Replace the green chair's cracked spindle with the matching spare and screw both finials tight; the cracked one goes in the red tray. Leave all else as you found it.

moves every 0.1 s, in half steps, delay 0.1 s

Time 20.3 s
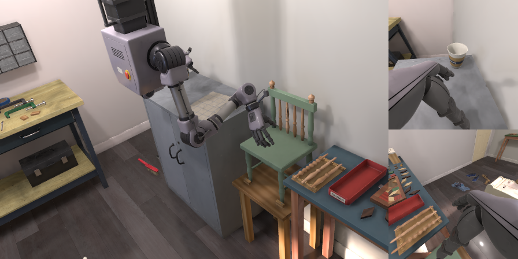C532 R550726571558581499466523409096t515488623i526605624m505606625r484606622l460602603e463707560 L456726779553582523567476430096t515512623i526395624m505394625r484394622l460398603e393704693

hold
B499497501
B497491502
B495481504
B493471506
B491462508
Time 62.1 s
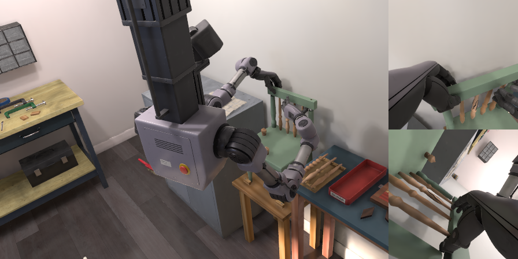C532 R591726622554500584416500554080t514499625i525594626m505594626r485594622l462592608e547751506 L572717656532586461418505443019t515468624i522435625m505434625r488435622l468435609e485695601

L502486501l499502500
R500496500 L502484501l499503500
R500492500t500500499 L500484503l499503499
R500490500t501500500 L502484501t506461480i498524491l499503499
R500490500 L500484500l499503499
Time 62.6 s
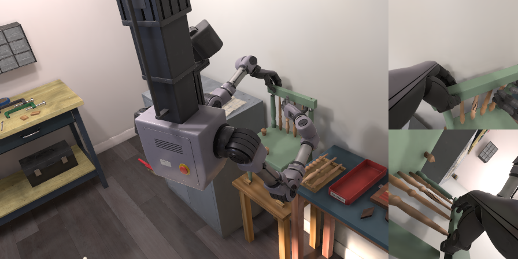C532 R591725622554500584416500554079t513500623i525594626m505594626r485594622l462592608e548751506 L572715656532586461418505443019t515469624i522435625m505435625r488435622l468435609e485693601

R502488501 L500482500l499502500
R502488501 L502484501t505462481l499502500
R500488500t500499501 L502486501l499502500
R502488501 L499486502l499502500
R502488501 L499486502t505463482i498523491m500512495l499502500
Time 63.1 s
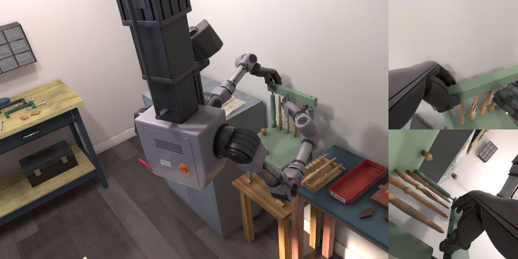C532 R591722622554500584416500554079t515499624i525594626m505594626r485594622l462592608e549750507 L572712656532586461418505442019t515469624i522435626m505434625r488435622l468435609e485692602

R502488501 L502486501l499502500
R500488500 L502486501l499503500
R502486501 L502486501l499503499
R502488501 L500486500l499503499
R502492501 Ll498503499
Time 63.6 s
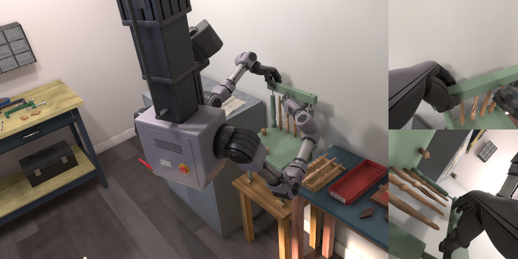C532 R591719622554500584416500554080t515499625i525594626m505594626r485594622l462592608e550749507 L572709656532586462418505442019t515469624i522435626m505434625r488435622l468435609e485691602

Ll498502500
Rt499501499 Ll498501500
Ll498501500
Ll498502500
Lt506464483l498502500
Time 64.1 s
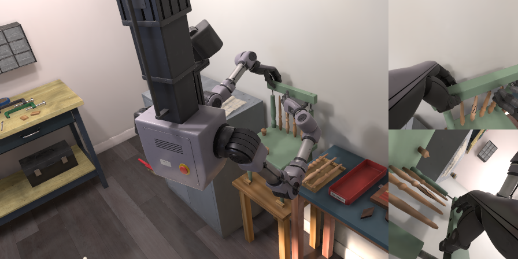C532 R591718622554500584416500554079t515500624i525594626m505594626r485594622l462592608e551749507 L572709656533586462418505442019t515469624i522435626m505434625r488435622l468434609e485691602

R500500500 L502496501l498502500
L502492501l498502500
Ll498502500
L502492501l498502500
R500506497t500505501i500499500m500497500r500497500l501497501 Ll498502500
R495520493t500509501i500495500m500494500r501494500l501493502 Lr500507497l498502500
